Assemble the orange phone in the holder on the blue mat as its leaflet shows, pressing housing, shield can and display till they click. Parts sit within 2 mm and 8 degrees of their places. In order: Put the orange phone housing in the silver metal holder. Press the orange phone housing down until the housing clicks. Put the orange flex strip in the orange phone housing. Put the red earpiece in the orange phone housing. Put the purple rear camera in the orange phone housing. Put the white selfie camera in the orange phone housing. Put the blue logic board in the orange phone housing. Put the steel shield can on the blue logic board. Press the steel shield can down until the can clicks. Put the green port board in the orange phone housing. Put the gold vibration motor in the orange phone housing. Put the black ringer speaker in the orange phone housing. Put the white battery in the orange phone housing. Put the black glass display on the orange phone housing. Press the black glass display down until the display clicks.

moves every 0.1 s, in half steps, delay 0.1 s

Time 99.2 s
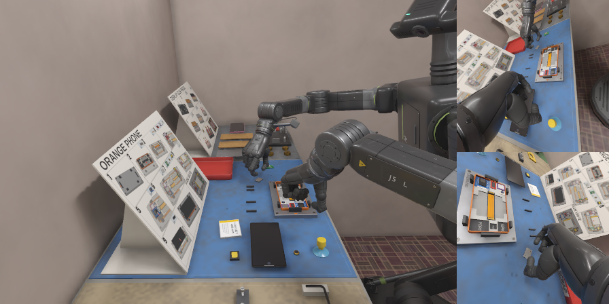C522 R523613474500600500439500421018t517524606i517570608m507544574r490540566l479539559e593568547 L542593390506600505551501414014t517474606i517433607m506456574r490460566l478461559e596556307

R502504500 L491488440490470508500
L492492454494482506500
L497496470496490502500
L499496484
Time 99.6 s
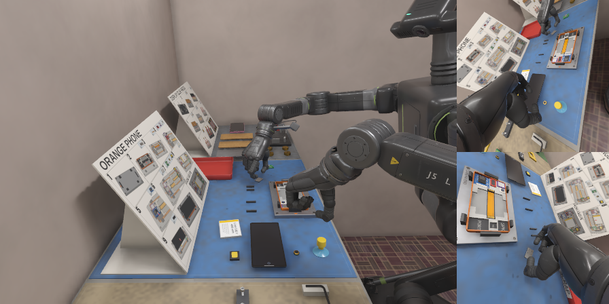C522 R523614473500600500439500421018t517524606i517570608m507544574r490540566l479539559e593569547 L540592379500600501566501425014t517474606i517433607m506456574r490460566l478461560e607553304

hold
hold
L502498502
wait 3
L502498504
hold
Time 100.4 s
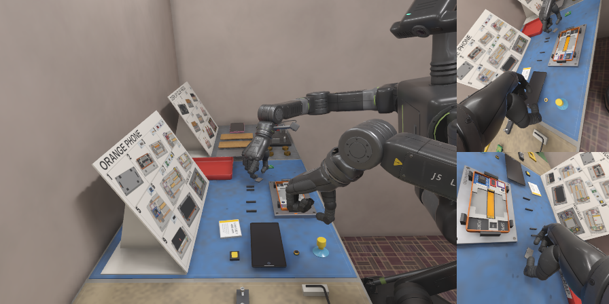C522 R523614473500600500439500421018t517524606i517570608m507544574r490540566l479539559e593569547 L540592378500600500567500426014t517474606i517433607m506456574r490460566l478461560e609553304

hold
hold
R502502502
R502510502
R502516504
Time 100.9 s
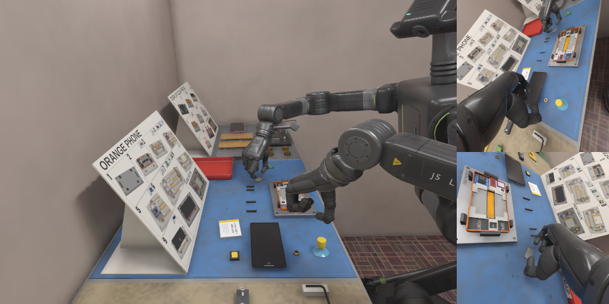C522 R523614473500600500439500421018t517524606i517570608m507544574r490540566l479539559e593569547 L540592378500600500567500426014t517474606i517433607m506456574r490460566l478461560e608553304

R502516502
R502512502
R502510500e500500500
R502508502e500498500
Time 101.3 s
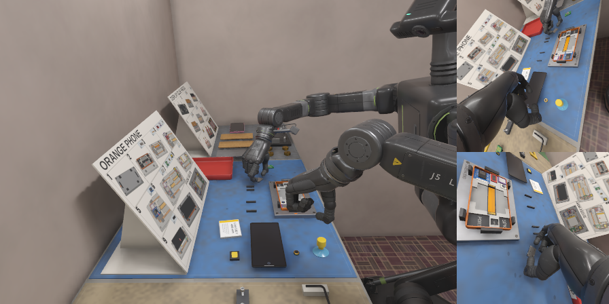C522 R523618474500600500439500421018t517524606i517570608m507544574r490540566l479539559e593571547 L540592378500600500567500426014t517474606i517433607m506456574r490460566l478461560e608553304

R502504502
hold
hold
Rt501505500i501495500
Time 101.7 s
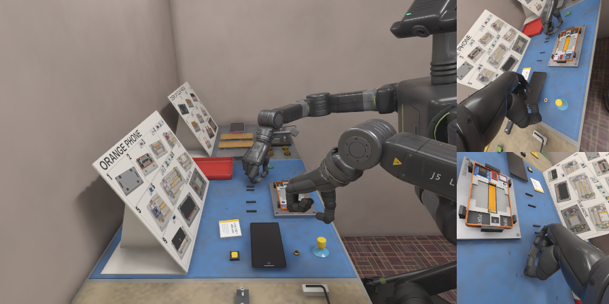C522 R523619474500600500439500421018t517524606i517570608m507544574r490540566l479539559e593571547 L540592378500600500567500426014t517474606i517433607m506456574r490460566l478461560e609553304

hold
Ri500495500
Rt500502500i500495500
Rt499498499i500498499
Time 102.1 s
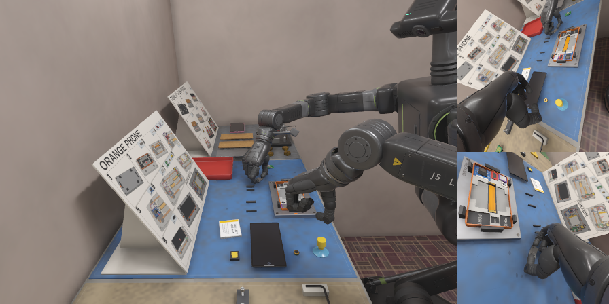C522 R523619474500600500439500421012t517528607i517565608m507544574r490540566l479539559e593571547 L540592378500600500567500426014t517474606i517433607m506456574r490460566l478461560e608553304

Rt500501499i501496498m500499498r500500499l500500499
Rt500504498i501495497m500500497r500500497l500500497
Rt501506498m500500497l501500497
Rt501507498i501493498m500500497r500500497
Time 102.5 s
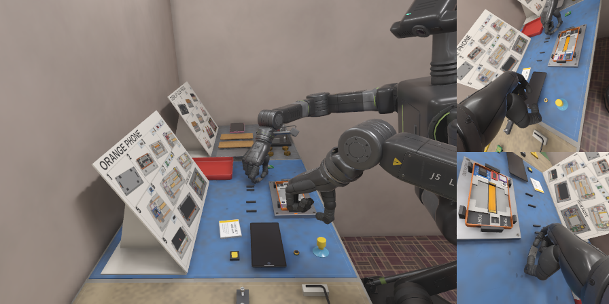C522 R523619474500600500439500421012t517527607i518565608m507544572r490540564l479539558e593571547 L540592378500600500567500426014t517474606i517433607m506456574r490460566l478461560e608553304

Rm500500497r500500497l501501497
Rm500500497
Rt500506497i501493497m500500497r500500497
Rm500500497r500500497l500500498
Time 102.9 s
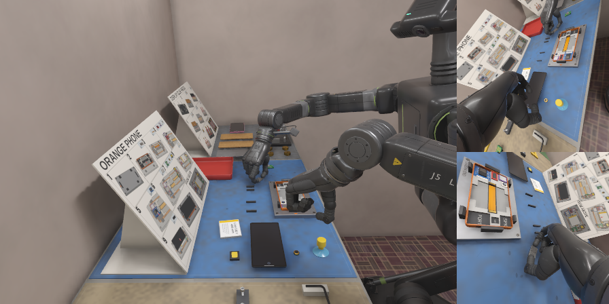C522 R523619474500600500439500421012t518527607i518565608m507544568r490540561l479540554e593571547 L540592378500600500567500426014t517474606i517433607m506456574r490460566l478461560e608553304

hold
Rm500500497r500501498l500501498
R502494500
R504482498
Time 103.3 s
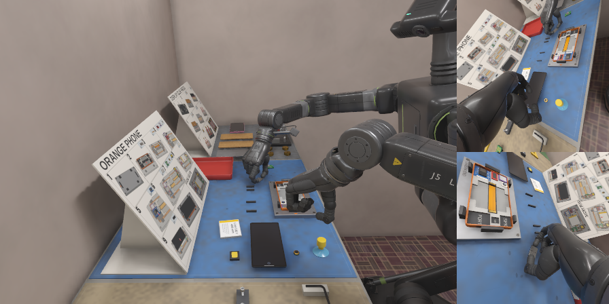C522 R523619474500600500439500421012t518528607i517565608m507544565r491541558l479540552e593571547 L540592378500600500567500426014t517474606i517433607m506456574r490460566l478461560e608553304

R509468486498498500500m500501498r499501499l500501499
R520458465498494500500
R531458442498486498500
R539464426496476498500r500501499
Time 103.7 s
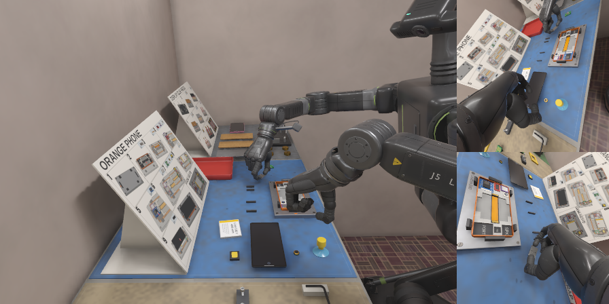C522 R525613469500600499441499419012t518528607i517565608m507545563r490542557l479542551e593569546 L540592378500600500567500426014t517474606i517433607m506456574r490460566l478461560e608553304

R542474418494468496500
R544480414492462496500
R546488414492462494500e468504455
R546492416492462494500
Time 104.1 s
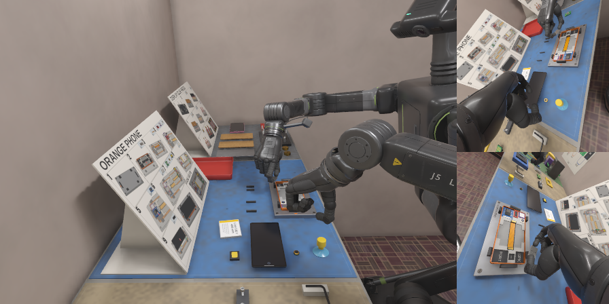C522 R534608452503600496460497408012t518528607i517565608m507545562r490542556l478542551e587569540 L540592378500600500567500426014t517474606i517433607m506456574r490460566l478461560e608553304

R544496416494462494500
R542500416494464494500
R540506422496468494500
R535510432496474496500
